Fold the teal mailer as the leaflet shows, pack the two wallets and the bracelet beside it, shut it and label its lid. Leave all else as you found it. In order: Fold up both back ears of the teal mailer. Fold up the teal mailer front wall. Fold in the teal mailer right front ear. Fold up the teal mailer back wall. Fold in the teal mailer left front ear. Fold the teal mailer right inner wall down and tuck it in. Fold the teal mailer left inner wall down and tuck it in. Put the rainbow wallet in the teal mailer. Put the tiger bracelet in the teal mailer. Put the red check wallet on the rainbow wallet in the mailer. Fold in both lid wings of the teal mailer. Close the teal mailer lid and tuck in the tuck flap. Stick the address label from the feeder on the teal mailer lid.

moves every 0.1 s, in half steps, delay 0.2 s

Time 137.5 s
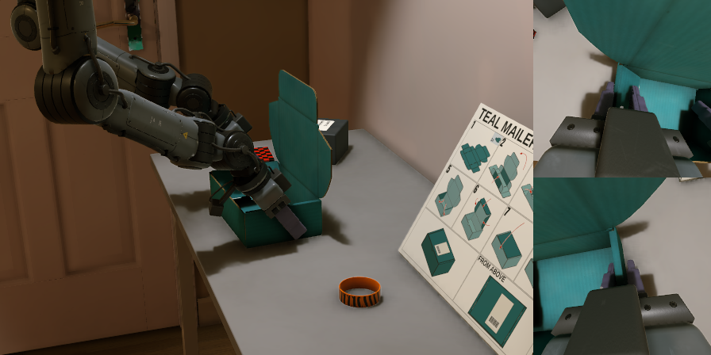C521 R507675631554582520534500406020e427585561 L489664683556581517534496406030e380585700

L497504503502500499483
L499510503504500501500
L498520501506500505500
L498526501506500505500
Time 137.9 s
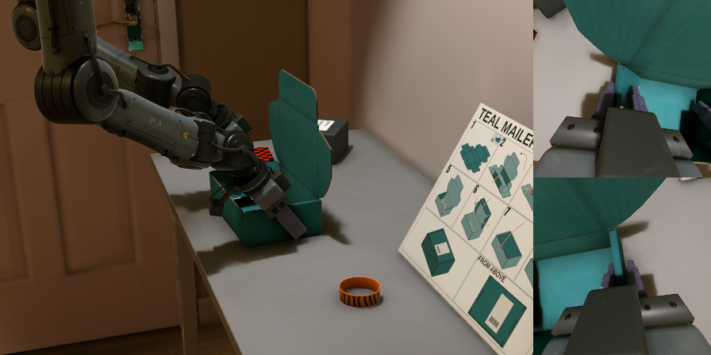C521 R507675631554582520534500406020e427585561 L489664683556581518534497406030e381585700

L495532504
L494538506
L496546501
L495552504
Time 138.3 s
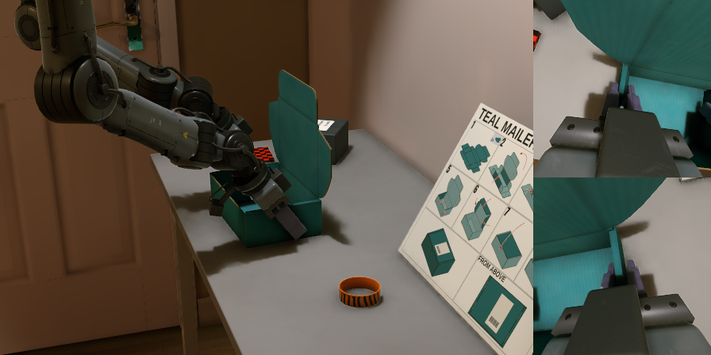C521 R507675631554582520534501406020e427584561 L489665684555581520534500406016e382585699

R499500496500500500500 L499500496500500500497
hold
R499502498
L503502503
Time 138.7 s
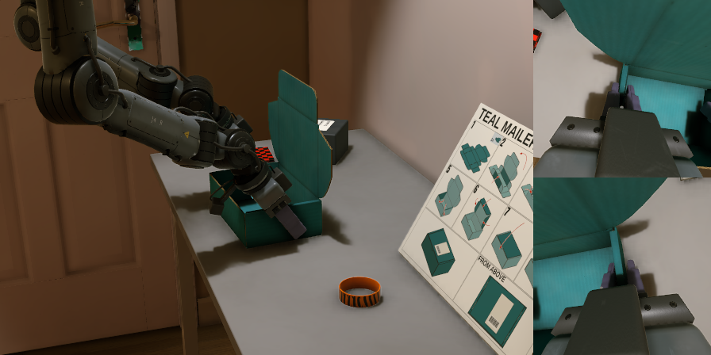C521 R507675631552583520534501406020e427585560 L489665683554582520534500406014e382586699

hold
L500500500500500500500
hold
hold
hold
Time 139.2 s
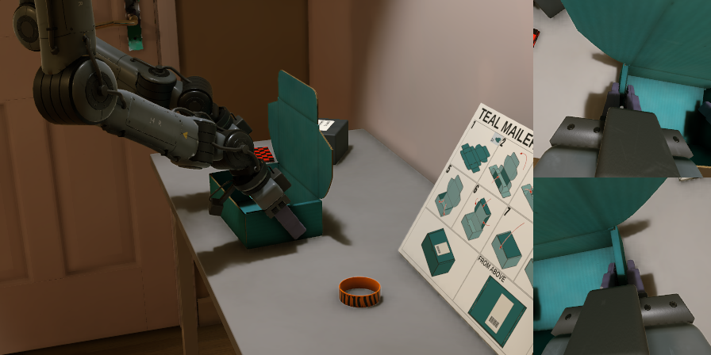C521 R507675631553582520534501406020e427585561 L489665683554582520534500406014e382586699

R504502499501500496500 L501500502500500500512
R508502500500500494500 L501502504499500498500
R506506498 L503502501
R504510499 L503506501
R502512499 L504512501502498499500
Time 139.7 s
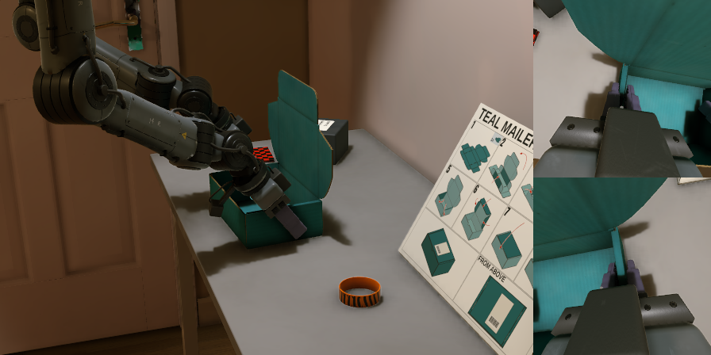C521 R507674631555581520534500406020e427585561 L489665683555581519534499406026e381586699

L503520501
L503526501502500499500
R502510499501500496500 L500528500
L500524500
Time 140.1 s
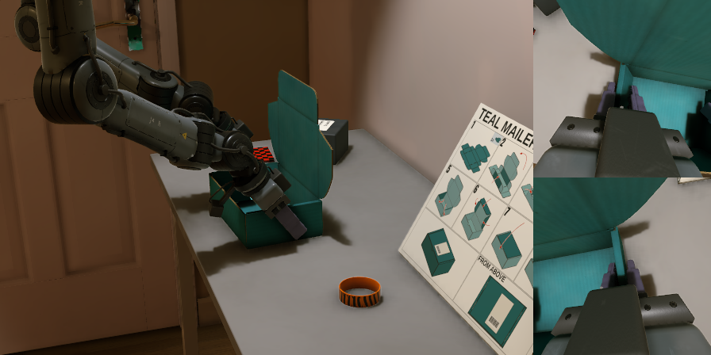C521 R507675631555581520534500406020e427585561 L490668683556581520534500406026e383586697

L499520503500500500488
L499516503
L499510503
L499504504
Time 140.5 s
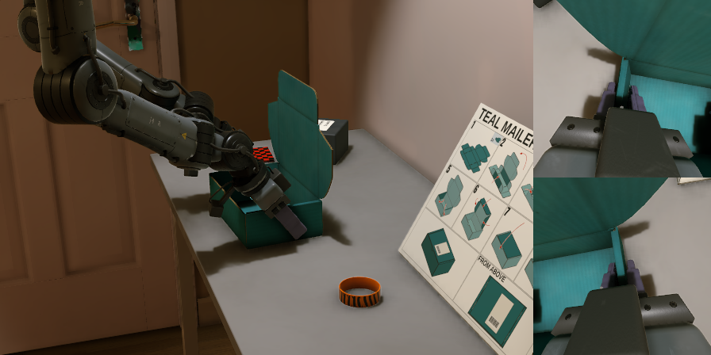C521 R507675631555581520534500406020e427585561 L490673683556581520534499406026e385586696

L498502507
L499500503500500500497
L499500504
L499500504
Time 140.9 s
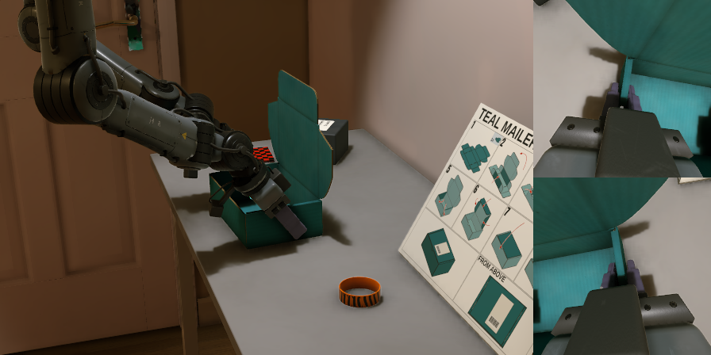C521 R507675631555581520534500406020e427585561 L489673684556581520534500406014e385586696

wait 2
R502510499
hold
R499500503500500500500 L499500503
hold
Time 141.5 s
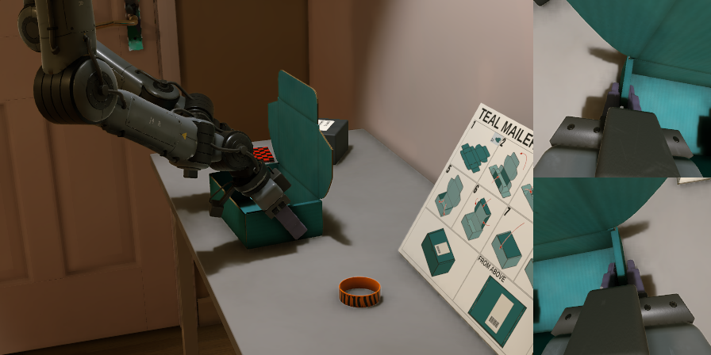C521 R507675631555581520534500406020e427585561 L489673684556581520535500406014e385586696

hold
hold
hold
R503506497501500497500 L499500498
R505510494
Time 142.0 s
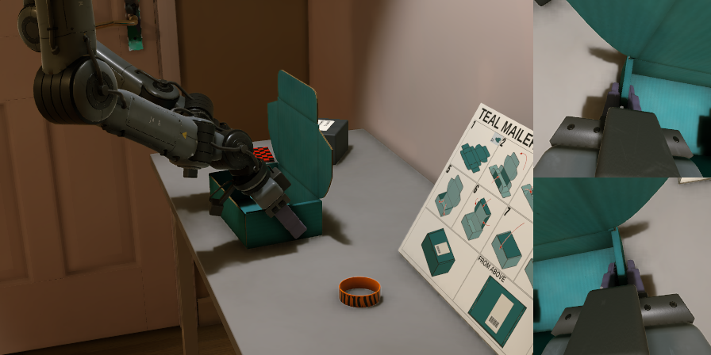C521 R507674631555582520534500406020e427585561 L489673684555581520535500406014e385586697

R505512494501500497500
L499500498
hold
hold
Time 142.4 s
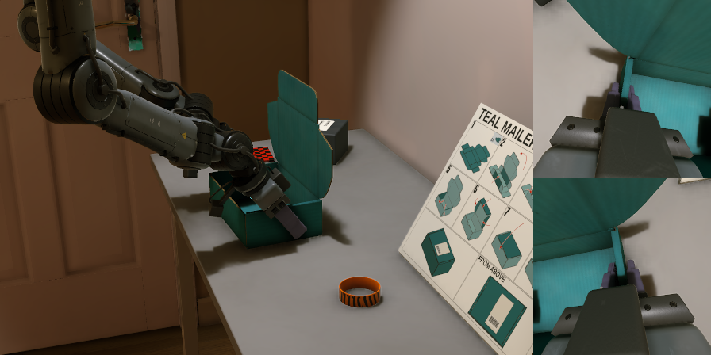C521 R507675631555581520534500406020e427585561 L489673684556581520535500406014e385586696

hold
L498504501503500503497
L496508501508500504500
L494510502509500503500
L492514502509500503500
L490520501508500504507
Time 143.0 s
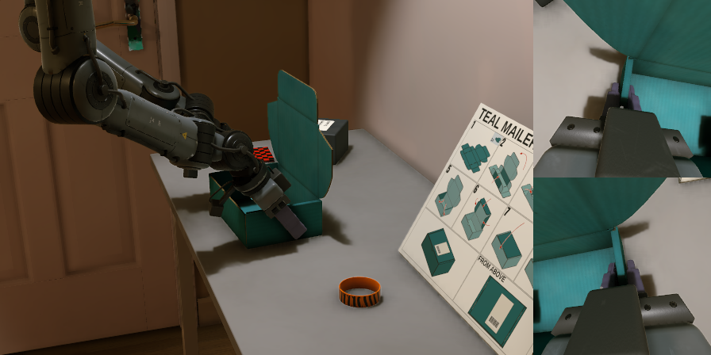C521 R507675631554581520534500406020e427585561 L489673684554581523535503406015e386586696

L488526502508500504500
L485530500
L485534498507500502507
L483536499
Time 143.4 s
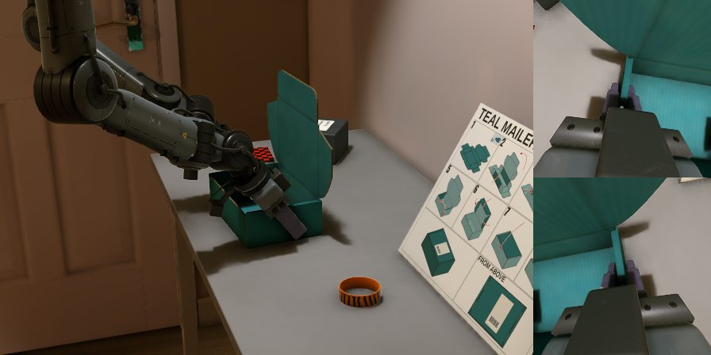C521 R507675631555581520534500406020e427585561 L489674684553581525535507406016e387586695

L483534499504502501507
hold
hold
L485530498
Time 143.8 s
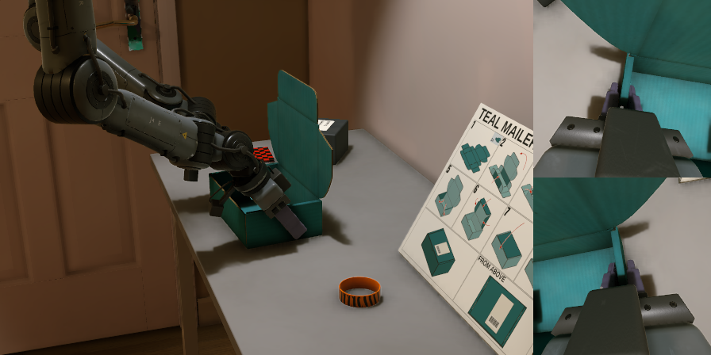C521 R507675631555581520534500406020e427585561 L488675684551582525535507407016e388586694

hold
hold
hold
R497502497500500500500 L497502497500500500500
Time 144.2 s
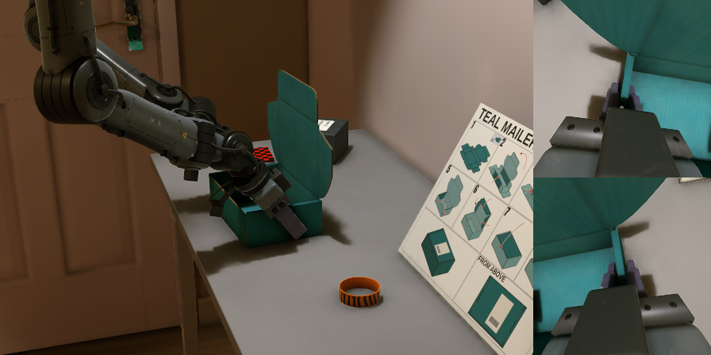C521 R507675631555581520534500406020e427585561 L488675684551582525535507406016e388586694

hold
hold
hold
R497500499500500500500 L497500499500500500500
